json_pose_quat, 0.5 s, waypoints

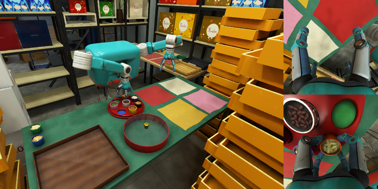R 336 -78 45, -1 -1 -100, -93 36 1, 49, tips 0 -30 123, 30 0 123, 0 32 123, -32 0 123. L 381 290 209, 0 0 -100, 0 -100 0, 126, tips 0 73 123, 73 0 123, 0 -73 123, -73 0 123. Base. Camera 1176 -560 648, -68 52 -52, 59 81 4
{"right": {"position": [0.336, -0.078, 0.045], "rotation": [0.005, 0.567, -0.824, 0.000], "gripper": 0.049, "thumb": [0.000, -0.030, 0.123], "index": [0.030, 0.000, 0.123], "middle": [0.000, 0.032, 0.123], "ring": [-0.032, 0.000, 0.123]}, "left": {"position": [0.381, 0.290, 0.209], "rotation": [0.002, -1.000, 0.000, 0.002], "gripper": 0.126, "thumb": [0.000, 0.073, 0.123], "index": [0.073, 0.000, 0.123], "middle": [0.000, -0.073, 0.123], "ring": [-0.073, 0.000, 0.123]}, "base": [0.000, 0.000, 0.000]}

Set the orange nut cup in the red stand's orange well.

{"right": {"position": [0.336, -0.079, 0.044], "rotation": [0.006, 0.567, -0.824, 0.000], "gripper": 0.062, "thumb": [0.000, -0.038, 0.123], "index": [0.038, 0.000, 0.123], "middle": [0.000, 0.039, 0.123], "ring": [-0.038, 0.000, 0.123]}}
